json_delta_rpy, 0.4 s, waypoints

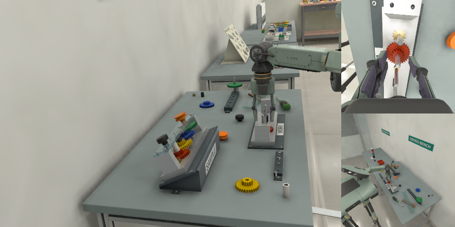R 586 114 85, 0 0 -100, 98 -21 0, 47. Base. Camera 855 1407 568, 6 -95 -32, -99 -3 -11

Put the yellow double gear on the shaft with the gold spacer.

{"arm": {"position": {"x": 9.1, "y": 30.3, "z": 60.0}}, "base": {"forward": -0.2, "left": 0.1, "turn_left": 0.0}}
